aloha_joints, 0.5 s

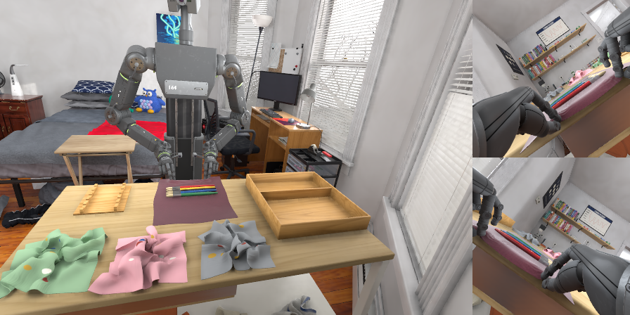R joints -22 27 -50 102 -94 -46 116, 315 -72 7, 63 18 -75, 77 0 64, 13, tips 12 32 105, 21 40 105, 5 76 105, -8 34 55, -17 33 50. L joints -27 24 -42 103 -100 -39 118, 314 79 6, 63 -17 -75, -76 0 -64, 14, tips 12 -32 105, 20 -40 105, 5 -77 105, -8 -34 56, -18 -32 50. Torso joints 821. Base. Camera 1273 -71 499, -89 26 -37, 25 96 8
[-0.469, 0.412, -0.738, 1.791, -1.753, -0.687, 2.060, 0.17, 0.012, -0.032, 0.105, 0.020, -0.040, 0.105, 0.005, -0.077, 0.105, -0.008, -0.034, 0.056, -0.018, -0.032, 0.050, -0.377, 0.472, -0.872, 1.789, -1.645, -0.795, 2.026, 0.17, 0.012, 0.032, 0.105, 0.021, 0.040, 0.105, 0.005, 0.076, 0.105, -0.008, 0.034, 0.055, -0.017, 0.033, 0.050, 0.821, 0.000, 0.000, 0.000]

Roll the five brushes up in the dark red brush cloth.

[-0.469, 0.412, -0.738, 1.791, -1.753, -0.687, 2.060, 0.02, 0.014, -0.044, 0.102, 0.019, -0.038, 0.104, 0.005, -0.073, 0.105, -0.008, -0.034, 0.054, -0.017, -0.032, 0.050, -0.377, 0.472, -0.872, 1.788, -1.645, -0.795, 2.026, 0.00, 0.014, 0.054, 0.098, 0.017, 0.031, 0.101, 0.005, 0.066, 0.105, -0.008, 0.034, 0.053, -0.017, 0.033, 0.049, 0.821, 0.000, 0.000, 0.000]
